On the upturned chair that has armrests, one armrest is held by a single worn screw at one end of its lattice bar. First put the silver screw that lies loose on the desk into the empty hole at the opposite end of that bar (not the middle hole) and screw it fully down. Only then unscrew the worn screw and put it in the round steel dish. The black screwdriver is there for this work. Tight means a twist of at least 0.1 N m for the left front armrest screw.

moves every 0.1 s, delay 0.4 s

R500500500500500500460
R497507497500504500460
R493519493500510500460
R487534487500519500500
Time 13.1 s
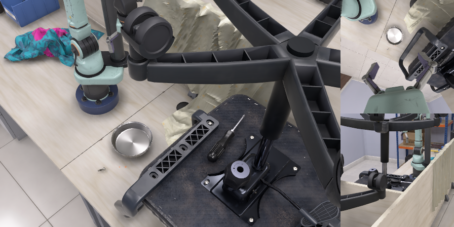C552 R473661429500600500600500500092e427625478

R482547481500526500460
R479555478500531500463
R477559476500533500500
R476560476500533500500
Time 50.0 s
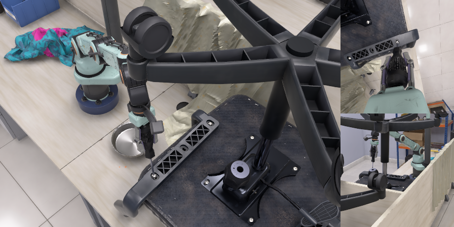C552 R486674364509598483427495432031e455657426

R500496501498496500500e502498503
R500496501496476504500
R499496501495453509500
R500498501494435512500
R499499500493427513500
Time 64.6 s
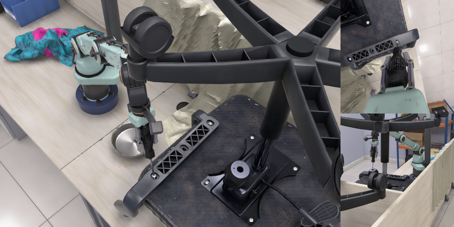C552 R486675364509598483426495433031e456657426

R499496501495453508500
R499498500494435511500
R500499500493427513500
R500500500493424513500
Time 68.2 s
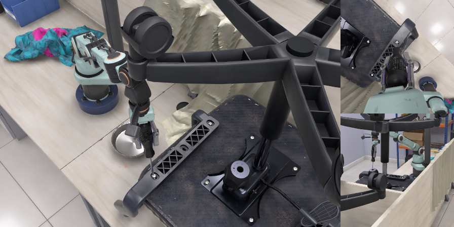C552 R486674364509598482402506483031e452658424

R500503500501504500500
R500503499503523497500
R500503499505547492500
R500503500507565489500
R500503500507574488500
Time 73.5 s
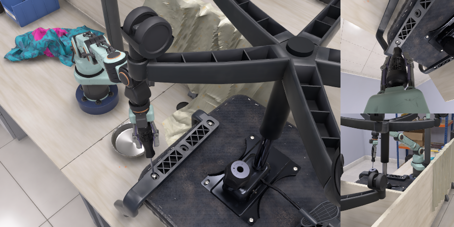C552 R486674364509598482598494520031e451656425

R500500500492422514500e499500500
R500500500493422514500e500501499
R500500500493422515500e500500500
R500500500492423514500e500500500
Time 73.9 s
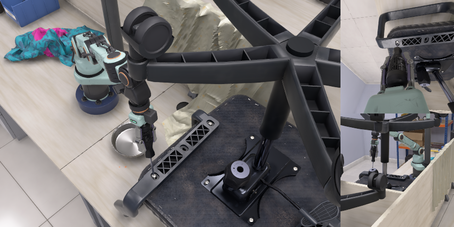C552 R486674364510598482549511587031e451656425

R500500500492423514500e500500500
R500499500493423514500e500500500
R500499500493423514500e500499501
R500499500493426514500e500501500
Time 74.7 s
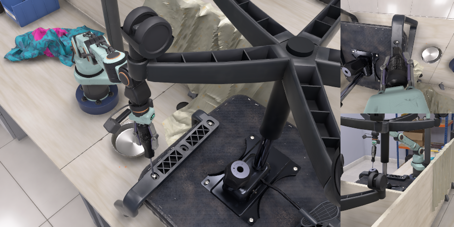C552 R486674364509598482406515530031e451656425

hold
hold
R500503500
R500505499501500500500
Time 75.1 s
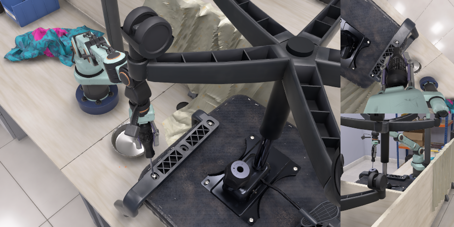C552 R486674364509598482402506483031e451657424

R500505499
R500504499501504500500
R500502500503524497500
R500502500505547493500
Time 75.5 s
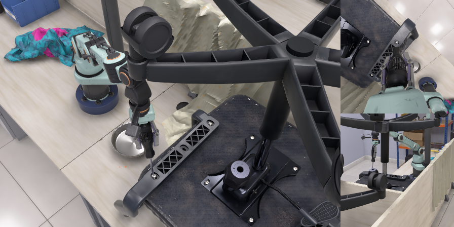C552 R486674364509598482402506483031e451656425

R500502500507565489500
R500503500507574488500
R500503500508578487500
R500503500508578487500
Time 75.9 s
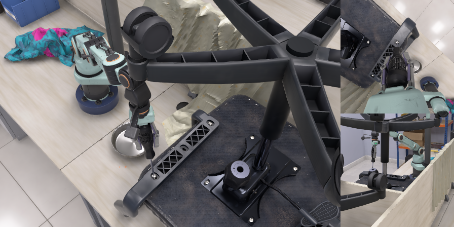C552 R486675364510598483401509495031e451656425

R500503500508579487500
R501503500508579487500
R501503500508579487500
R501503500508578487500e508510496
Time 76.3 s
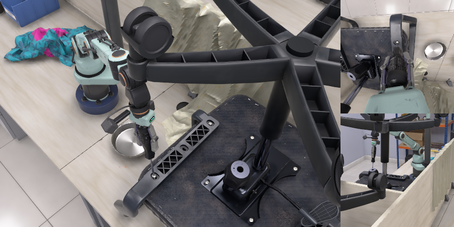C552 R486675364510598483429519568031e452653428

R501503500508578487500e505507497
R501503500508578487500e502502499
R501503500508579487500e501501500
R501503500508579487500e501500500
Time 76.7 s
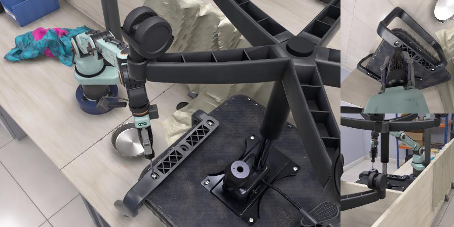C552 R486675364509598482508517598031e456656427

R501503500508579486500e501501500
R500503500508578486500e501502499
R501503500508578486500e501502499
R501503500508578486500e500501500
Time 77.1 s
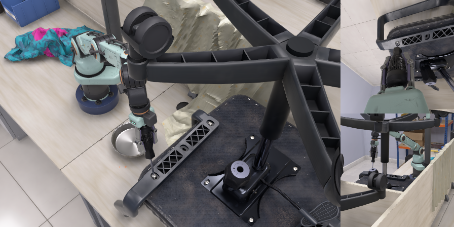C552 R486675364509598482582503558031e456656427

R501503500508579487500e500500500
R501503500508579487500e500501500
R501503500508579487500e501501499
R501503500508578486500e501502499
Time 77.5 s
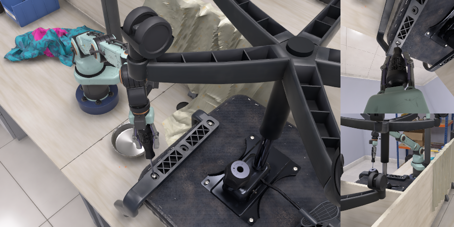C552 R486675364509598482596487476031e456656427

R501503500508578486500e501502499
R501503500508578487500e501501500
R501503500508579487500e501501500
R501503500507575487500e501501500
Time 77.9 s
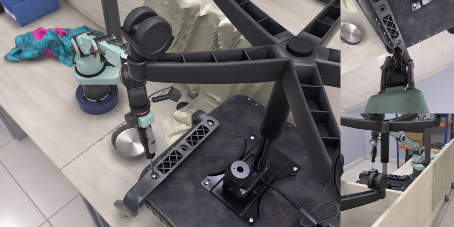C552 R486675364509598483541480411031e456656427

R501503500505555491500e501501500
R501503499503531495500e501501500
hold
R500503499501505499500
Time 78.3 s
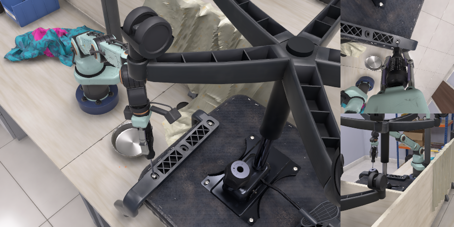C552 R486675364509598483467487407031e456656427

hold
hold
R501499500500500500500
R500496501499495501500
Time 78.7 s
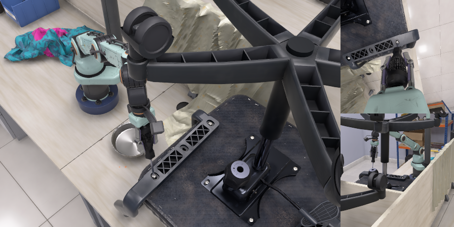C552 R486675364509598483427495431031e456656427

R500496501497475505500
R500496501495452508500
R500498500494435511500
R500498500493427513500
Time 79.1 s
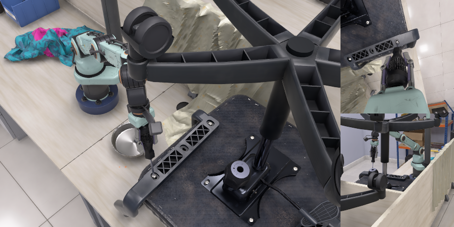C552 R486675364510598483427495432031e456657427

R500499500492424513500
R500500500492424513500
R500500500493423513500
R500500500493423514500
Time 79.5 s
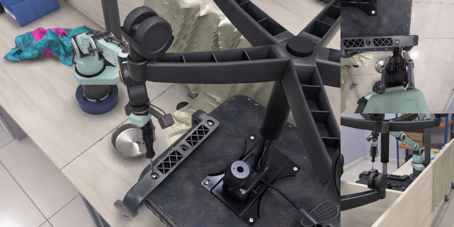C552 R486674364509598482460488409031e455654428

R499500500493423514500e498511490
R499500500493424514500e499505495
R499500500493424514500e499502498
R500499500493423514500e500501499
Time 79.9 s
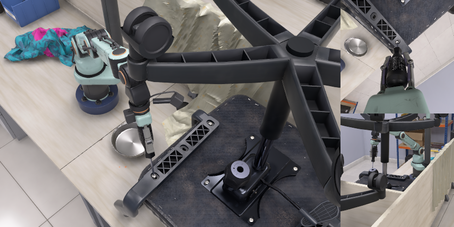C552 R486674364510598482553480418031e452654426

R500499500493423514500e500500500
R500500500493423514500
R500500500493423514500e499500499
R500500500493422514500e499498501
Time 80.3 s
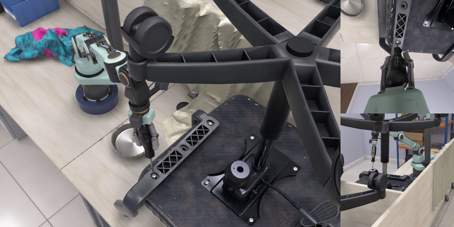C552 R486674364509598482596487477031e451656425

R500500500493422514500e498497502
R500500500492422514500e499499500
R500500500492423514500e499499500
R500500500492423514500e499500500
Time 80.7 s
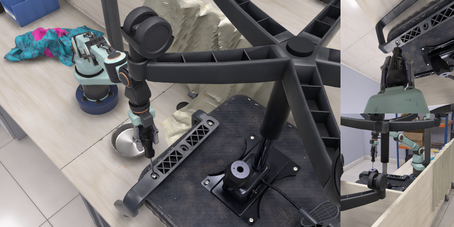C552 R486674364509598482574505567031e451656425

R500499500493423514500e500500500
R500499500493423514500e500499501
R500499500493422514500e500500500
R500500500493422514500e500500500
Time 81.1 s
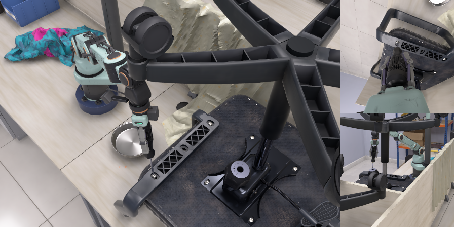C552 R486674364509598482496518598031e451656425

R500500500493422514500e500501499
R500500500493427513500e500501499
R500500500495446509500
hold
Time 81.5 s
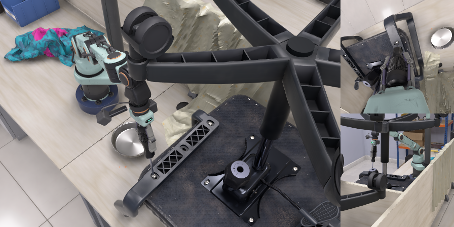C552 R486674364509598482421518559031e451656425

hold
R500499500499496501500
hold
hold
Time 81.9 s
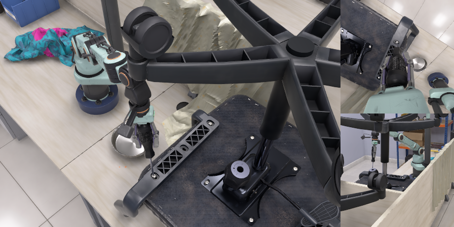C552 R486674364510598482401508489031e451656424

hold
R500503500501500500500
R501506500
R501506500501501501500
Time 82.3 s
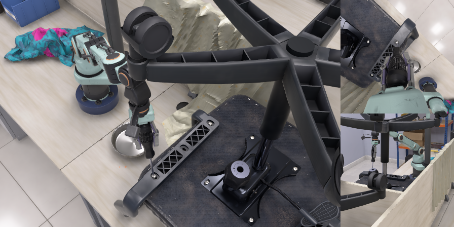C552 R486674364509598482402506483031e451656424

R501504500501504500500
R500502500503524497500
R500502500505547492500
R500503500507566489500
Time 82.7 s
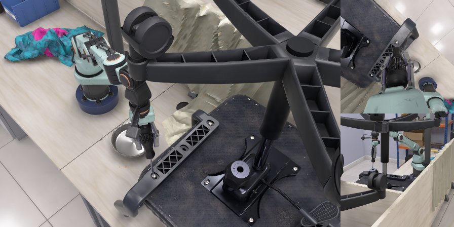C552 R486675364509598483402506483031e451656424

R500503500507574488500
R500503500508577487500
R500503500508578487500
R500503500508579487500e513509499
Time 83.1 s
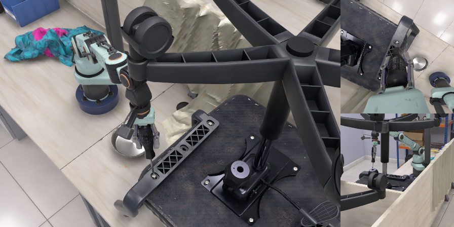C552 R486675364509598483403513522031e451654426

R501503501508579487500e513513497
R500503501508579487500e510511496
R501503501508579487500e506508497
R500503500508579487500e502503499
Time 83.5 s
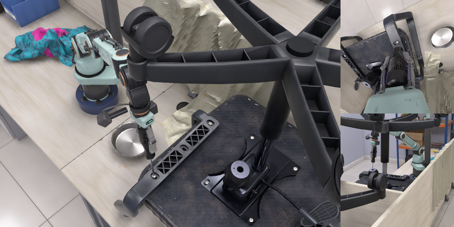C552 R486675364509598483455520587031e454654428

R501503500508578487500e501502499
R500503500508578487500e500501499
R500503500508578487500e501502499
R500503500508579487500e500501500
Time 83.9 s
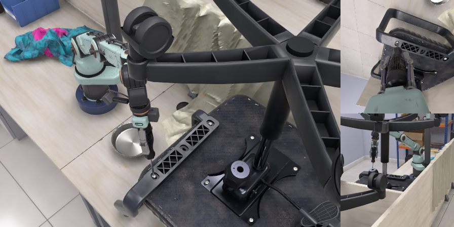C552 R486675364509598482540513591031e456656427

R501503500508579487500e501501500
R501503500508579487500e501501500
R501503500508579486500e501502499
R500503500508579486500e502502499
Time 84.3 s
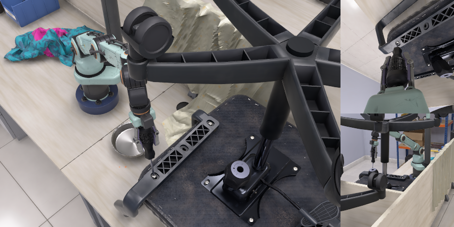C552 R486675364509598483592499539031e456656427

R501503500508579487500e501501500
R501503500508579487500e501500500
R501503500508578487500e501501500
R500503500507578487500e501501500
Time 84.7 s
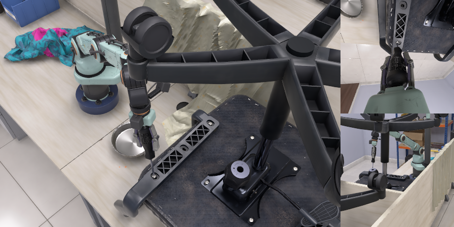C552 R486675364509598483588484455031e456656427

R501503500507579487500e502502500
R501503500508579487500e501500500
R500503500507575488500e502504498
R500503500505555491500
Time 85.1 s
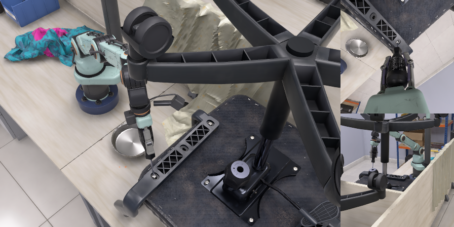C552 R486675364509598483510482402031e456656427

R500503500503532495500
hold
hold
hold
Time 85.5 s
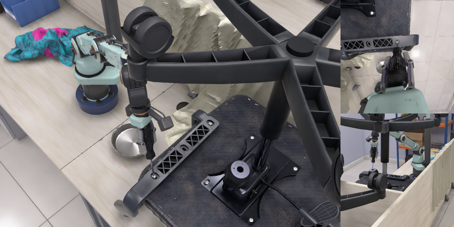C552 R486675364509598483440492420031e456656427

hold
R500499500
R500496501500496501500e498498500
R500496501498476504500e493491503
